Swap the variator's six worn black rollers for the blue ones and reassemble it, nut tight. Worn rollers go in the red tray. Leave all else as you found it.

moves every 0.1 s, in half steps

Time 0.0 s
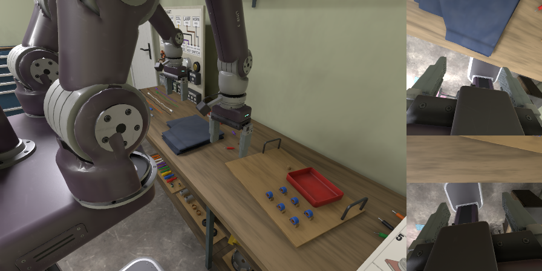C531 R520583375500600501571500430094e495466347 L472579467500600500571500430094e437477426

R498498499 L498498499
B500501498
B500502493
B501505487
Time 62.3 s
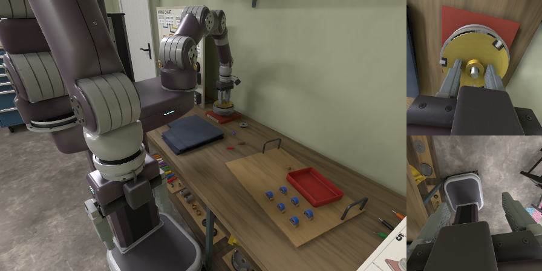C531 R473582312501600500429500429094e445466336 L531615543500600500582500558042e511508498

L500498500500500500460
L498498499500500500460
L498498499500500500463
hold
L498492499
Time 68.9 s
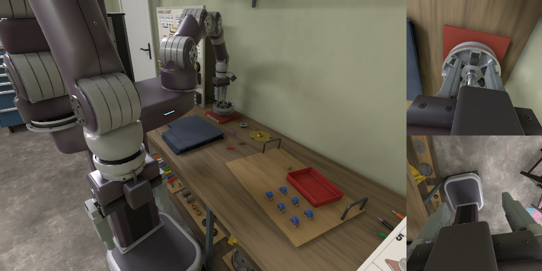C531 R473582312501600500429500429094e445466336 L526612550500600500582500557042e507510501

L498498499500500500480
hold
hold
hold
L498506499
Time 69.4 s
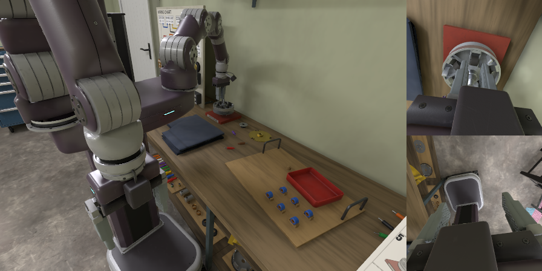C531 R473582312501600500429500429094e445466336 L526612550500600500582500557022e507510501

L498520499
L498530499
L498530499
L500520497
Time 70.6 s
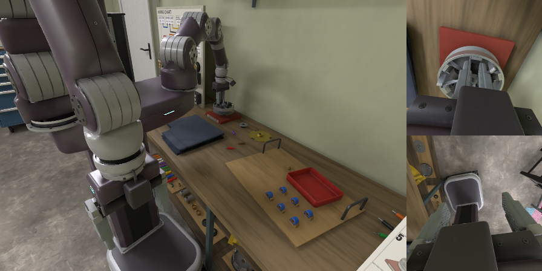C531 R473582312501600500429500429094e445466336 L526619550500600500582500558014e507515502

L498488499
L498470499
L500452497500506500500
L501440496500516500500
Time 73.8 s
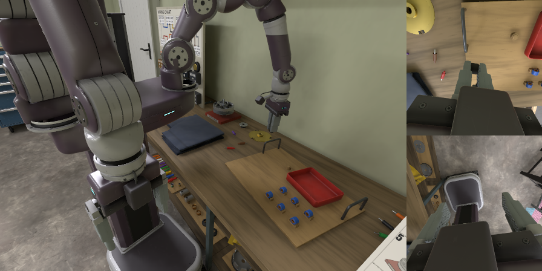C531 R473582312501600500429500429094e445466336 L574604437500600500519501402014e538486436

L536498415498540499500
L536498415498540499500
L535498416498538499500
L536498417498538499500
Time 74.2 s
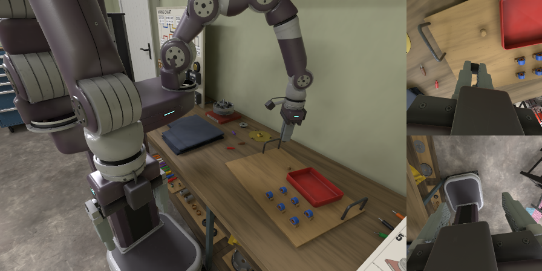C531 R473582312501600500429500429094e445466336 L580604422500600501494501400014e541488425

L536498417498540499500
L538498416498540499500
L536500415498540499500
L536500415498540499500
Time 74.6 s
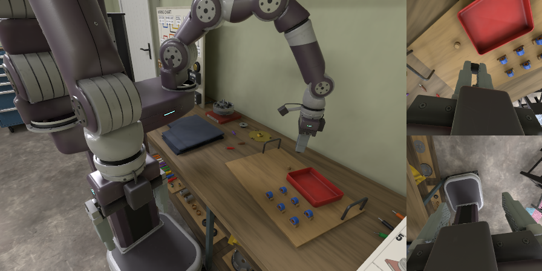C531 R473582312501600500429500429094e445466336 L589604402500600501462500407014e544493415

L535500416498540499500
L534500418498538499500
L533508422498538499500
L528516431498540499500
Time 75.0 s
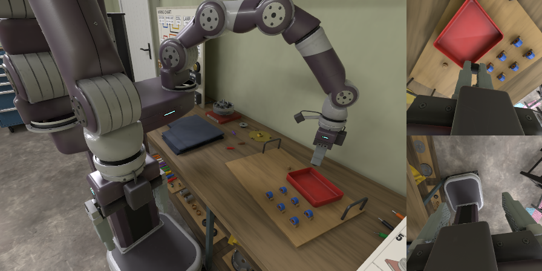C531 R473582312501600500429500429094e445466337 L595605385500600501438500421014e546501405

L524530443498540499500
L521540455498540499500
L514552468498538499500
L508562479498538499500
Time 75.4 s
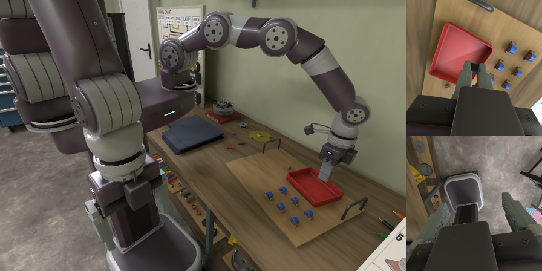C531 R473582312501600500429500429094e445466337 L599614377499600500419500442014e549513400

L504560488498532499500
L502548494500524497500
L500530497500514497500
L497514500
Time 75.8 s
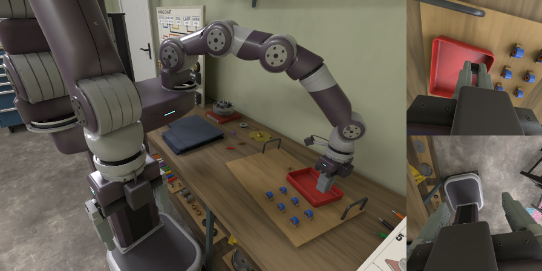C531 R473582312501600500429500429094e445466337 L600623375500600500411500455014e550522398

hold
hold
hold
hold
L497518500
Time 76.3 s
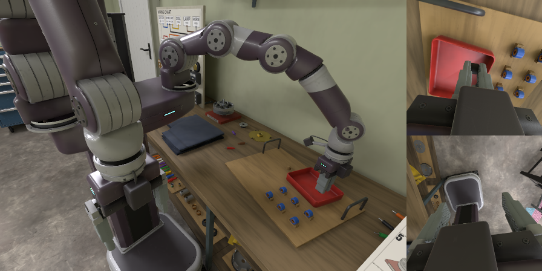C531 R473582312501600500429500429094e445466337 L600624376500600500411500455014e550523398

L497536500
L496542502
L499532502
L499518502
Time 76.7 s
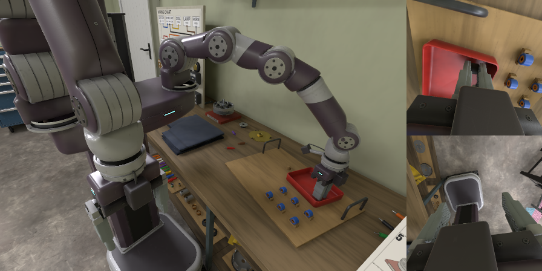C531 R473582312501600500429500429094e445466337 L600632376500600500411500455014e551530398

L497504500500500500500
L497498500
hold
L497498500500500500514
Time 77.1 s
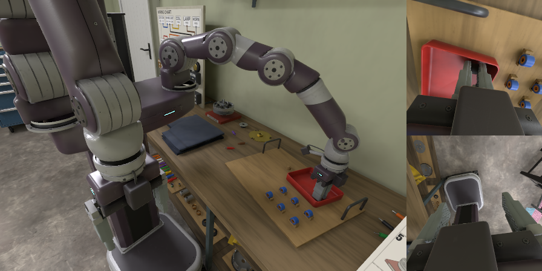C531 R473582312501600500429500429094e445466337 L600632376500600500411500455014e551531398

hold
hold
hold
L499492502
L499474502
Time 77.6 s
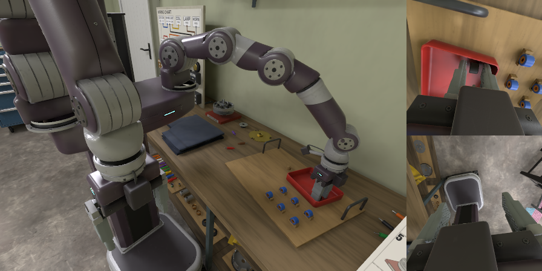C531 R473582312501600500429500429094e445466337 L600632376500600500411500455028e551531398

L493456500
L465450494
L434458486
L413476483
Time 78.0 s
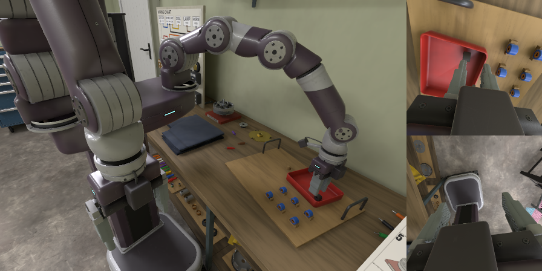C531 R473582312501600500429500430094e445466337 L595624375500600500411500455028e548518397

L410492483
L432508487
L458516493
L480514497
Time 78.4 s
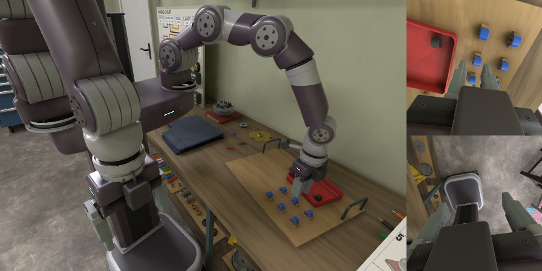C531 R473582312501600500429500429094e445466337 L579625372500600500411500455028e543512393

L493504500
hold
hold
hold
L496514502500504500500
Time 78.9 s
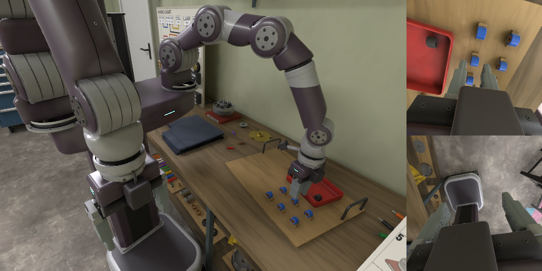C531 R473582312501600500429500429094e445466337 L579625372500600500411500455028e543512393

L493530502500506500500
L493534502
L496526502
L499514502
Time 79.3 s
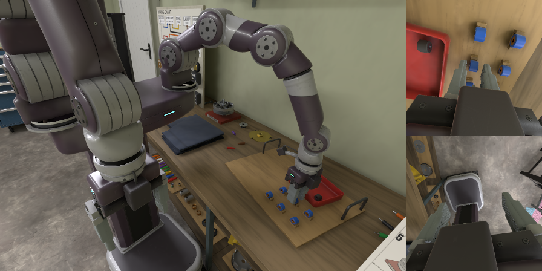C531 R473582312501600500429500429094e445466337 L578632372499600500410500457028e543517393

hold
hold
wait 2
L497500500500500500472
hold
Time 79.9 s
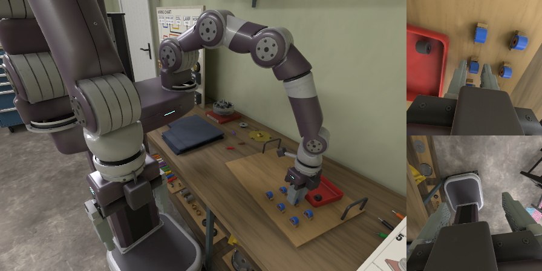C531 R473582312501600500429500429094e445466337 L578632372500600500410500457016e544518393

hold
hold
L499494502
L499476502500498500500
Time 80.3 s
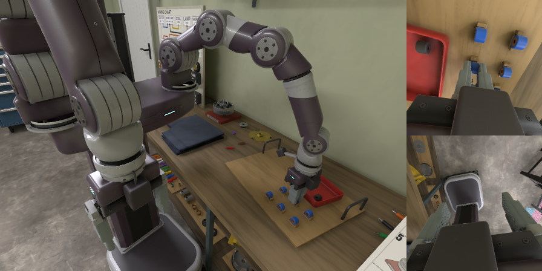C531 R473583312501600500429500429094e445466337 L578632372499600500410500457014e544518393

L499456502500492500500
L497434500500480500500
L496422502500470500500
L497420508500464500500
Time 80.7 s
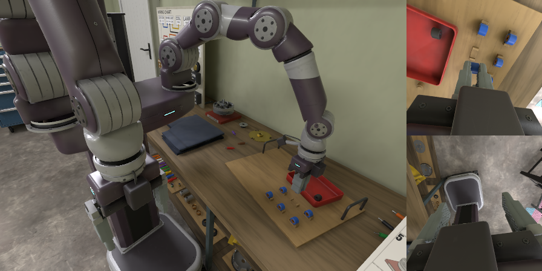C531 R473582312501600500429500429094e445466337 L578620372500600500416500446014e541507394

L494426518500462500500
L490436530502462501500
L486448539502460501500
L482462551502460501500
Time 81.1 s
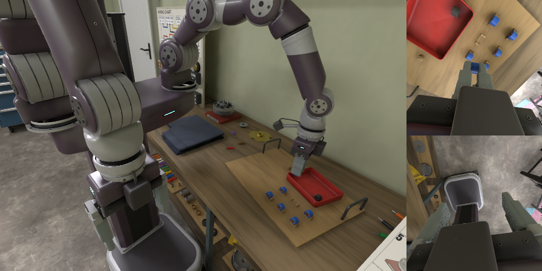C531 R473582312501600500429500429094e445466336 L576606379500600500437500423014e538495399

L481474563500460500500
L478484573500462500500
L474492583502462501500
L471496586502460501500
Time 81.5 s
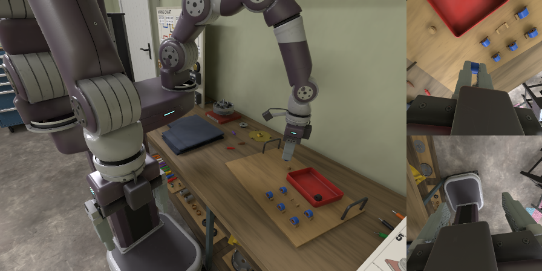C531 R473582312501600500429500429094e445466336 L571604394500600500461500408014e536488407

L470498587502460501500
L471498586502462501500
L473498587501462498500
L472498589501460498500
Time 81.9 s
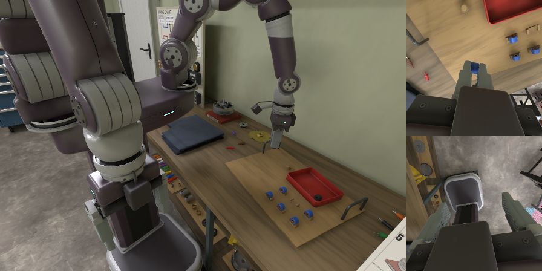C531 R473582312501600500429500429094e445466336 L566604413501600499488499401014e535484418

L470498587502460501500
L471498586502462501500
L471498586502462501500
L473498587503460500500
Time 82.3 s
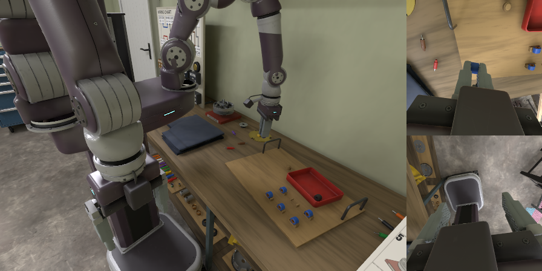C531 R473582312501600500429500429094e445466336 L561603430500600499517499401014e534482429

L472498589503460500500
L472498589502462501500
L471498586502462501500
L470500587502460501500
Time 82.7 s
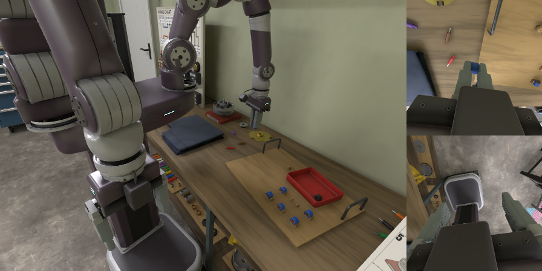C531 R473582312501600500429500429094e445466336 L555603449500600499544499410014e531481442

L470500587503460500500
L470498587503462500500
L471498586502462501500
L473498587502460501500
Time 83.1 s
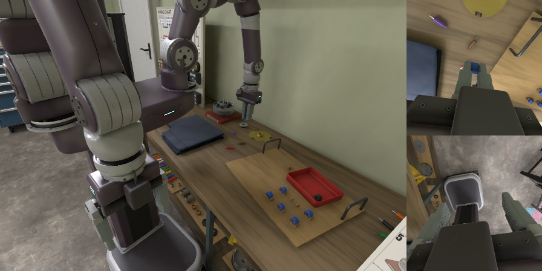C531 R473582312501600500429500429094e445466336 L551603464500600499564499423014e527481454

L472498589502460501500
L472498589503462500500
L472498589503462500500
L473498587502460501500
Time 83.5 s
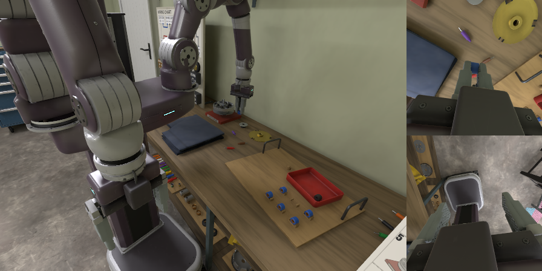C531 R473582312501600500429500429094e445466336 L545603483500600499583499444014e523482465

L473498587502460501500
L472498589503462500500
L472498589503462500500
L472498589502462501500
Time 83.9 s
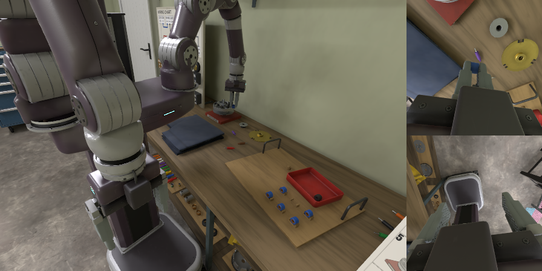C531 R473582312501600500429500429094e445466336 L539603503500600499596500474014e518485475

L473498587502460501500
L473498587502460501500
L471500586502462501500
L472498589503462500500
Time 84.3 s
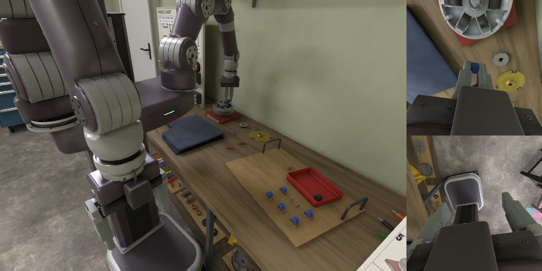C531 R473582312501600500429500429094e445466336 L534604521500600499600500502014e513490484

L472498589503460500500
L473498587503460500500
L473500587502462501500
L475502584502462501500
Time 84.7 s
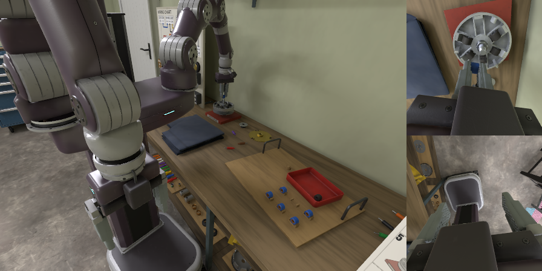C531 R473582312501600500429500429094e445466336 L528603539500600499596501530014e509496493

L476508577503462500500
L482524559503462500500
L487540538503466500500
L494544518502474501500
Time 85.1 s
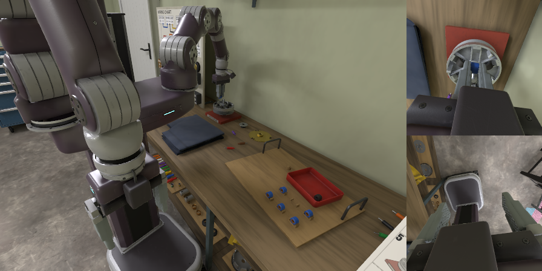C531 R473582312501600500429500429094e445466336 L525608550500600499586500551014e507506500

L498538506503484500500
L500522500501492498500
hold
hold
hold
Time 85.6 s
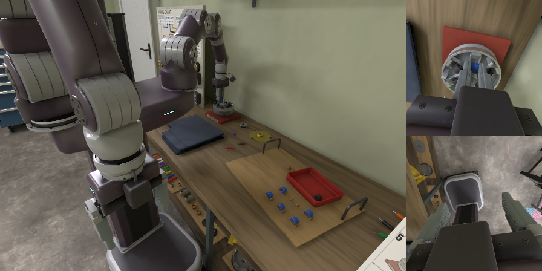C531 R473582312501600500429500429094e445466336 L525614550500600500582500558014e507511501

hold
hold
L501498498
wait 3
L500510497
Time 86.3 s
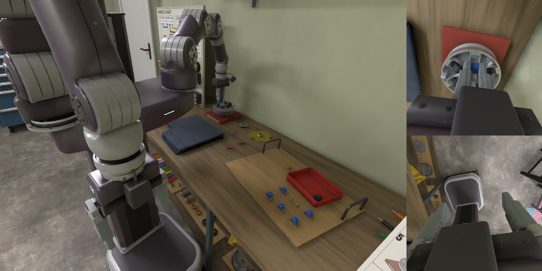C531 R473582312501600500429500429094e445466336 L525614550500600500582500557014e507511501

L502522497
L502526497
L501520498502500501500
L500510497
